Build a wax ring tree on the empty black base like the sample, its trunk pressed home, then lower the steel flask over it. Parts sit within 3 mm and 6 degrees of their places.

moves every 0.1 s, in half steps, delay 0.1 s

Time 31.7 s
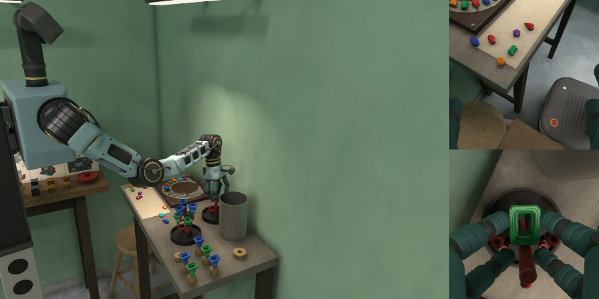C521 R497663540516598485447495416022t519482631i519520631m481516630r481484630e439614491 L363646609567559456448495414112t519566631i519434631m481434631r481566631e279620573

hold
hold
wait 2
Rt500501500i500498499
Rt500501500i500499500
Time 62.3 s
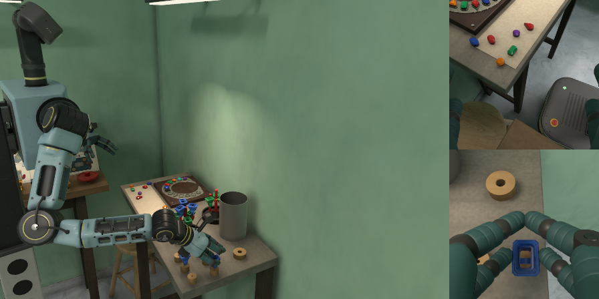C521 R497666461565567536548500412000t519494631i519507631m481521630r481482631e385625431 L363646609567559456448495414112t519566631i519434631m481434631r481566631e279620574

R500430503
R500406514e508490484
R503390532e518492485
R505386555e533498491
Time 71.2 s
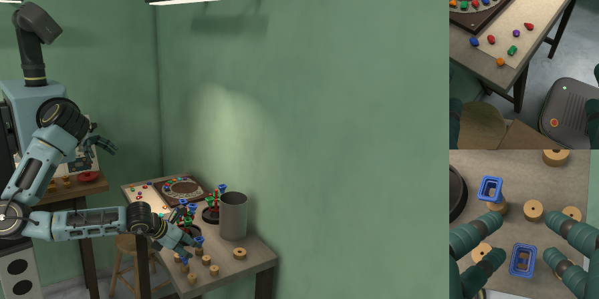C521 R474663464553572544564500423034t519475631i519525631m481525631r481475631e371616425 L363646609568559456448495414112t519566631i519434631m481434631r481566631e279621574

R501506502500498500500
R503514500
R503518500
R501518502
R500514500
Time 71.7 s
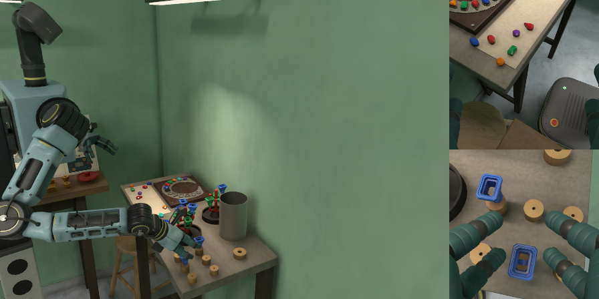C521 R475664465553572545565500424034t519475631i519525631m481525631r481475631e371616425 L363646609568559456448495414112t519566631i519434631m481434631r481566631e279621574

Rt500505500i500495500m500496500r500504500
R500504500
R500502500t500505500i500495500r500504500
R500502500t500505500i500495500m500496500r500504500
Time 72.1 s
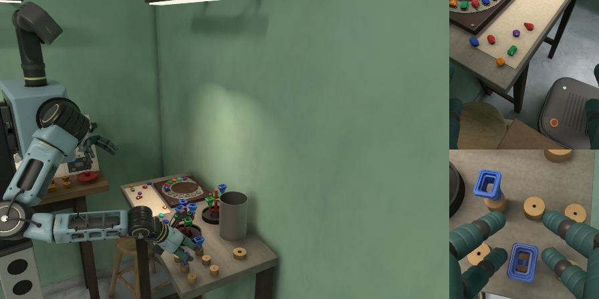C521 R475666465553572545565500424026t519479631i519521631m481522631r481478631e371617425 L363646609568559456448495414112t519566631i519434631m481434631r481566631e279621574

Rt500505500i500495500m500496500r500504500
Rt500505500i500495500r500504500
Rt500505500i500495500m500501500r500499500
Rt500505500i500495500m500501500r500499500
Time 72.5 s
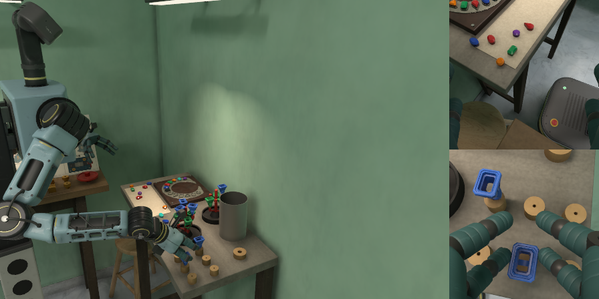C521 R475666465553572545565500424015t519485631i519516631m481520631r481481631e371617426 L363646609568559456448495414112t519566631i519434631m481434631r481566631e279620574

Rt500505500i500495500
Rt500505500i500495500
Rt500505500i500495500
Rt500505500i500495500
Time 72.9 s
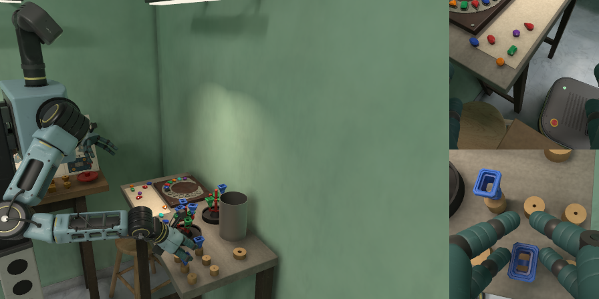C521 R475666465553572545565500424004t519491631i519511631m481521631r481480631e371617426 L363646609568559456448495414112t519566631i519434631m481434631r481566631e279621574

Rt500504500i500495500
Rt500502499i500497498m500497499r500504499
Rt500502499i500496498m500495499r500505499
R500490500t500502499i500496499m500496500r500505500
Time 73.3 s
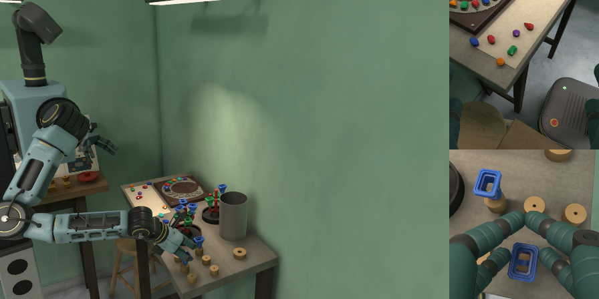C521 R475666465553572545565500424000t519494631i519508631m481521631r481480631e371617426 L363646609568559456448495414112t519566631i519434631m481434631r481566631e279621574

R500474500i500496499m500498500r500503499
R501446502
R503420505m500498499r500502499
R508398514500498500500
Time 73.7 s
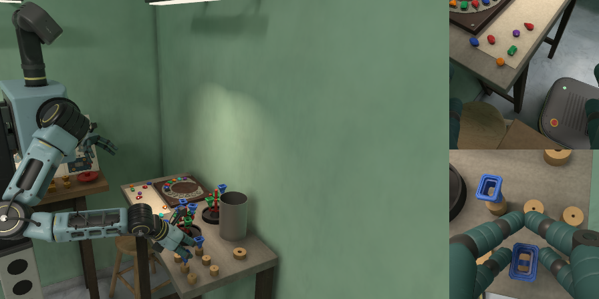C521 R475661465553572545565500424000t519494631i519507631m481520631r481481631e371616424 L363646609568559456448495414112t519566631i519434631m481434631r481566631e279621574

R512388528500494500500
R516390547500484500500
R523400567500470500500e585490465
R528418588500460500500e608488466
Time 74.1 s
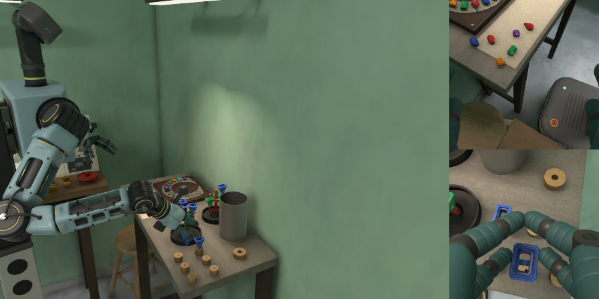C521 R477644470551572547568499427000t519494631i519507631m481520631r481481631e379614420 L363646609568559456448495414112t519566631i519434631m481434631r481566631e279621574

R531438603502454499500e625488473
R531458613502452499500
R532472619502452499500
R532484622502450499500
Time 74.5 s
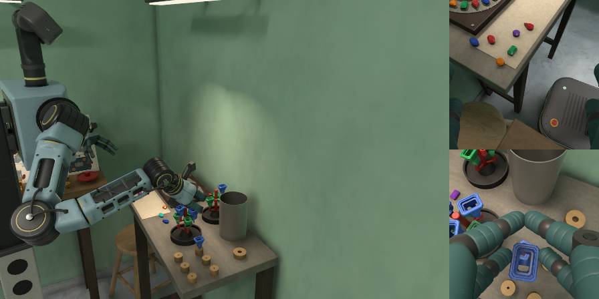C521 R481634487538572558584500446000t519494631i519507631m481520631r481481631e400612417 L363646609568559456448495414112t519566631i519434631m481434631r481566631e279621574

R532494625502450499500
R532504625502450499500
R530510623500452500500
R532518622500452500500
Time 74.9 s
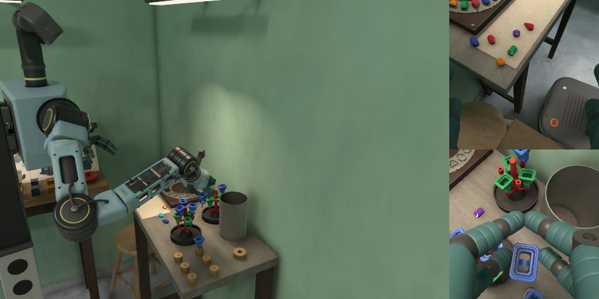C521 R486633507520572566596500471000t519494631i519507631m481520631r481481631e422608421 L363646609567559456448495414112t519566631i519434631m481434631r481566631e279621574

R532524619502452499500
R533528616502454499500
R531532610503456498500
R525534595500460497500
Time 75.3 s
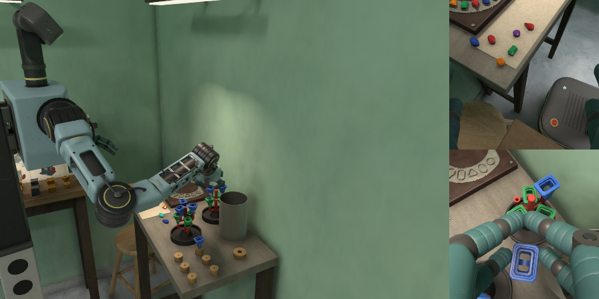C521 R491637526502572569600500497000t519494631i519507631m481520631r481481631e438609437 L363646609567559456448495414112t519566631i519434631m481434631r481566631e279621574

R516536572500468497500
R508530546500478497500
hold
hold
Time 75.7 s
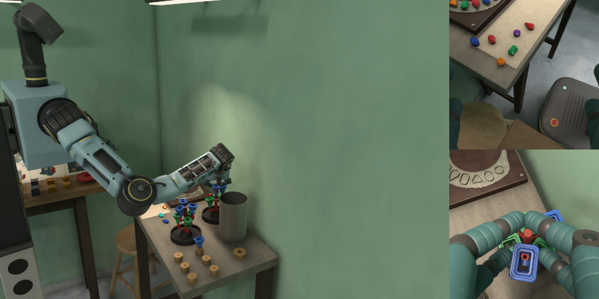C521 R494642538490572569599499515000t519494631i519507631m481520631r481481631e443611449 L363646609567559456448495414112t519566631i519434631m481434631r481566631e279621574

R498500501
hold
hold
R500502503500504500500
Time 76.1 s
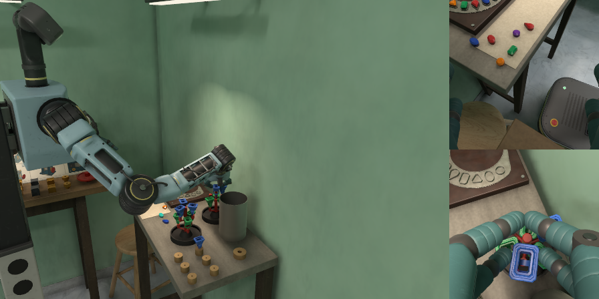C521 R494643538490572569599499515000t519494631i519507631m481520631r481481631e443611450 L363646609567559456448495414112t519566631i519434631m481434631r481566631e279621574

R498504504500506503500
R497506502500506503500
R497508502
R497512500500502500500
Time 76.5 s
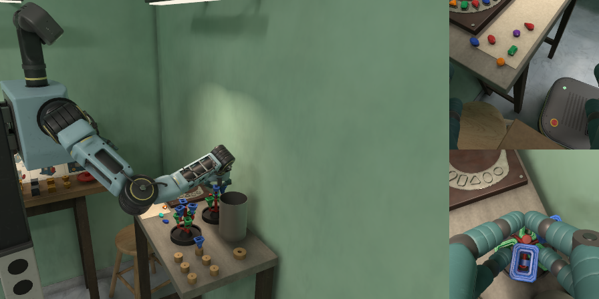C521 R494644539491572569599500513000t519494631i519507631m481520631r481481631e442611450 L363646609567559456448495414112t519566631i519434631m481434631r481566631e279621574

R497516500
R499518498
R499516498
R499512498
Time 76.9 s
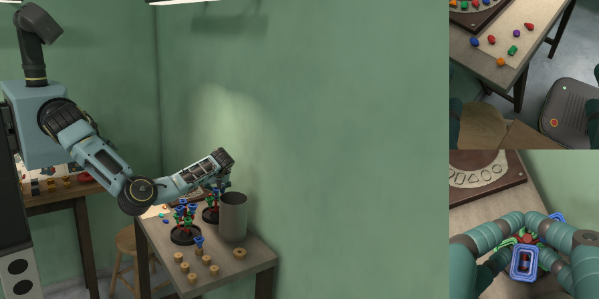C521 R494647539491572569599500512000t519494631i519507631m481520631r481481631e442612450 L363646609567559456448495414112t519566631i519434631m481434631r481566631e279621574

R499508498
hold
hold
R497500500
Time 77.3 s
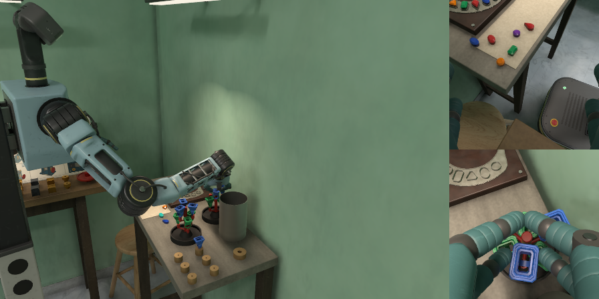C521 R494648539492572569599500512000t519494631i519507631m481520631r481481631e442613450 L363646609567559456448495414112t519566631i519434631m481434631r481566631e279621574

hold
hold
hold
hold
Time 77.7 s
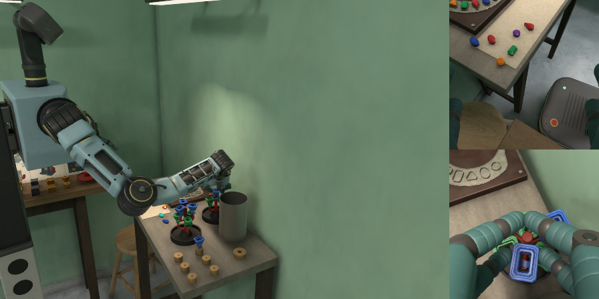C521 R494648539492572569599500512000t519494631i519507631m481520631r481481631e442613450 L363646609567559456448495414112t519566631i519434631m481434631r481566631e279621574

R498500497
hold
hold
hold
hold
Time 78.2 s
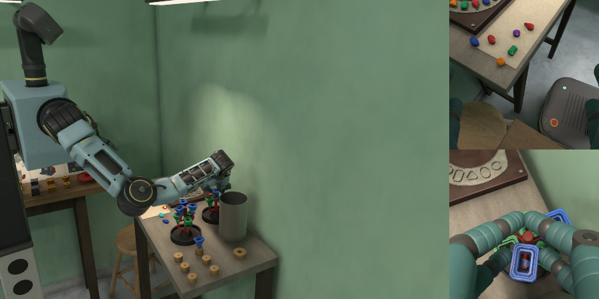C521 R494648539492572569599500512000t519494631i519507631m481520631r481481631e441613450 L363646609567559456448495414112t519566631i519434631m481434631r481566631e279621574

Rt500498500i500501499m500499500r500501500
Rt500489500i500510500m500501500r500498500
Rt500484500i500515500m500503500r500496500
Rt500486500i500514500r500496500
R497498500
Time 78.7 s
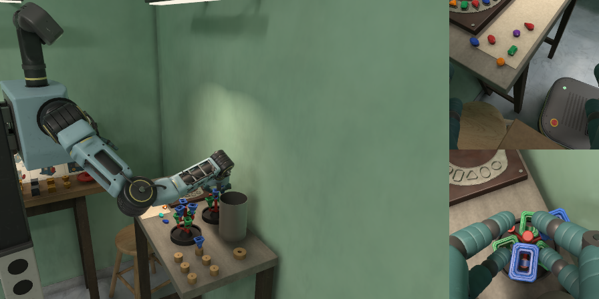C521 R494648539492572569599500512022t519480631i519519631m481522631r481479631e441613450 L363646609567559456448495414112t519566631i519434631m481434631r481566631e279621574

hold
hold
R498496497t500498500i500503500m500502500r500498500
R498480494
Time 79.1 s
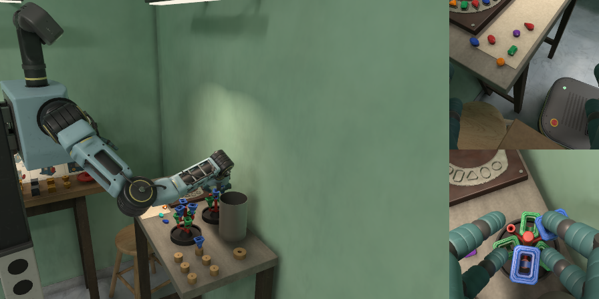C521 R494648539492572569599500512030t519477631i519523631m481523631r481477631e441613450 L363646609567559456448495414112t519566631i519434631m481434631r481566631e279621574

R498458484
R500440461500502500500
R499430432500508500500
R496438407498520501500
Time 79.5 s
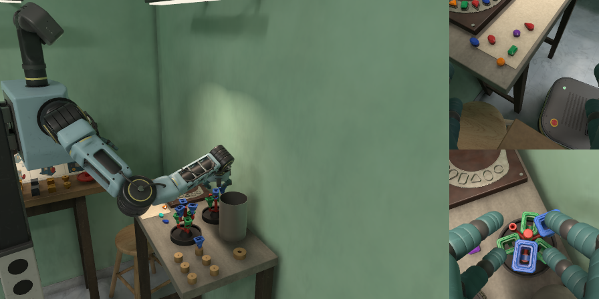C521 R494640534493572569599500511033t519475631i519525631m481525631r481475631e442610445 L363646609567559456448495415112t519566631i519434631m481434631r481566631e279621574

R492448391497532500500
R486464383497540500500e442464389
R482478381497544500500e425470394
R476494382498546501500e411484409
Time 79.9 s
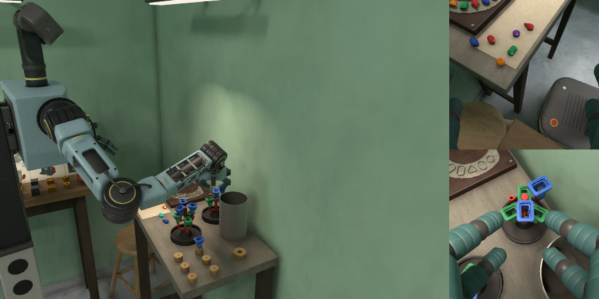C521 R493633516507573568600499491033t519475631i519525631m481525631r481475631e433604427 L363646609567559456448495415112t519566631i519434631m481434631r481566631e279620574

R471510383497546502500e397504426
R467528387497546502500
R462544390496548501500
R457564401494548502500
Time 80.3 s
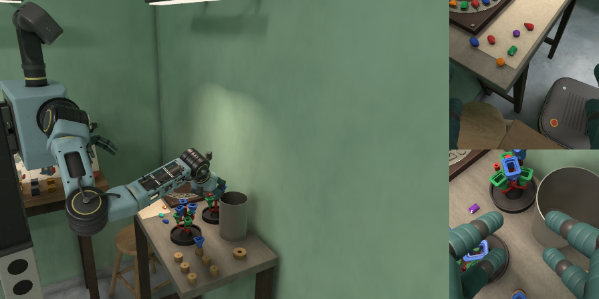C521 R489636498523574564594500466033t519475631i519525631m481525631r481475631e416607417 L363646609567559456448495415112t519566631i519434631m481434631r481566631e279621574

R455578412494548502500
R455592429495548503500
R457602442497548502500
R461608459497546502500
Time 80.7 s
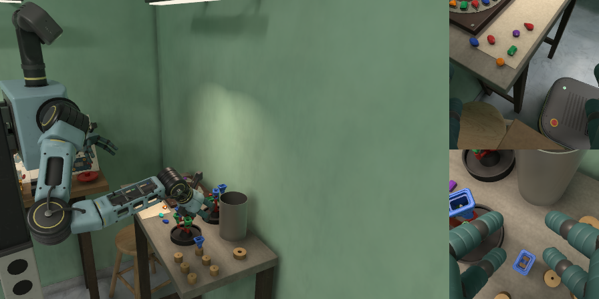C521 R482650485538575554582500442033t519475631i519525631m481525631r481475631e396612416 L363646609567559456448495415112t519566631i519434631m481434631r481566631e279621574

R469606470497544502500
R477592485497536502500
R485572493497528502500
R492544499498518501500
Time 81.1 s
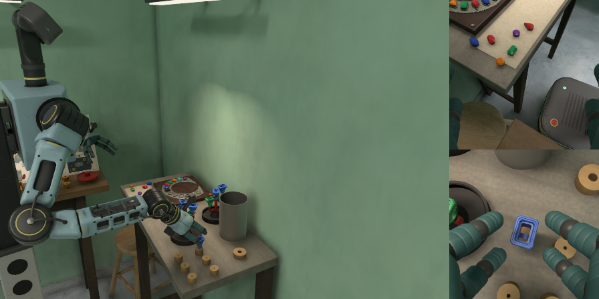C521 R478666481548576544567500426033t519475631i519525631m481525631r481475631e385617422 L363646609567559456448495414112t519566631i519434631m481434631r481566631e279621574

R497522500
hold
R500502500
hold
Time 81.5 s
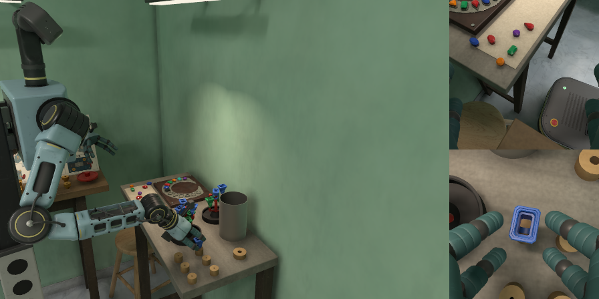C521 R478669481549577541564500423033t519475631i519525631m481525631r481475631e383619424 L363646609567559456448495414112t519566631i519434631m481434631r481566631e279621574

hold
R502508499
R502516496500498500500
R502522496
R502520499
R500516500
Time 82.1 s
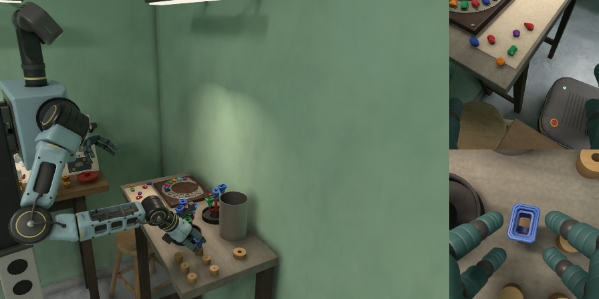C521 R478671481549577542565500424033t519475631i519525631m481525631r481475631e384619424 L363646609568559456448495414112t519566631i519434631m481434631r481566631e279621574

hold
R499504498
R499502498
Rt500505500i500495500m500495500r500505500
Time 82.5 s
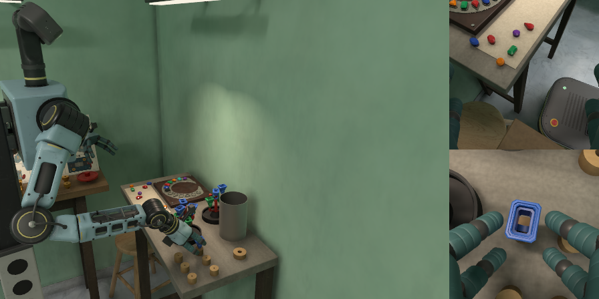C521 R478673481549577542565500424033t519475631i519525631m481525631r481475631e384619424 L363646609568559456448495414112t519566631i519434631m481434631r481566631e279621574

Rm500490500
Rt500505500i500495500m500495500r500505500
Rt500505500i500495500m500495500r500505500
Rt500505500i500495500m500497500r500505500
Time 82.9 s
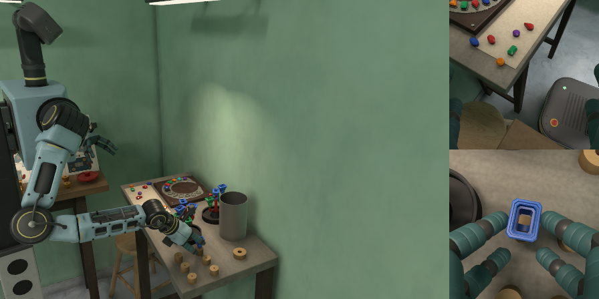C521 R478673481549577542565500424023t519481631i519520631m481518631r481481631e384619424 L363646609567559456448495414112t519566631i519434631m481434631r481566631e279621574

Rt500502499i500497499m500497499r500502499
Ri500496499r500501499
hold
Ri500497499
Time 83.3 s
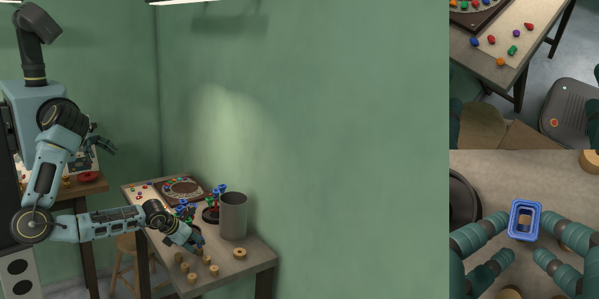C521 R478673481549577542565500424022t519481631i519520631m481515630r481483630e384619424 L363646609567559456448495414112t519566631i519434631m481434631r481566631e279621574

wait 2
R500476500500502500500
R501448502500506500500e498494494
R505410507499518498500e495502503
R508382514499532498500
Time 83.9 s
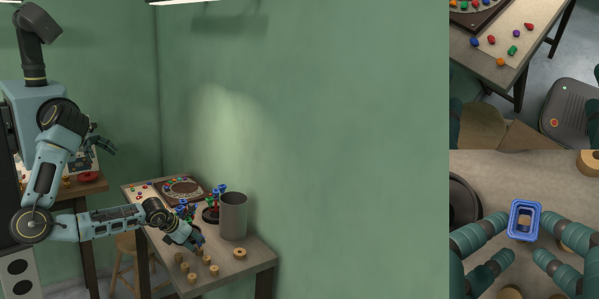C521 R479668481550577541563500423022t519481631i519520631m481515630r481483630e383619424 L363646609567559456448495414112t519566631i519434631m481434631r481566631e279621574

R512366528499544498500
R515364546498550501500
R517372569498552501500
R517386591500554500500
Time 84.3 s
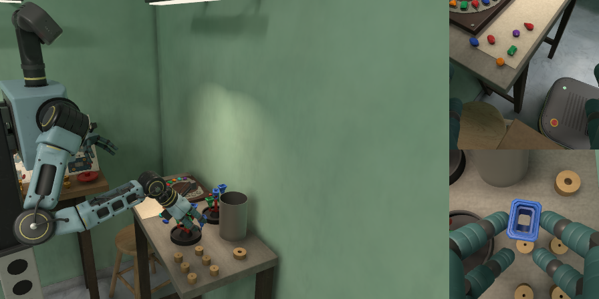C521 R480648485557577528544499410022t519481631i519520631m481515630r481483630e389626432 L363646609568559456448495414112t519566631i519434631m481434631r481566631e279621574

R513408613499554498500e628546613
R509430628499554498500e629534634
R506456640499552498500e614520652
R500476646500552500500e592508665
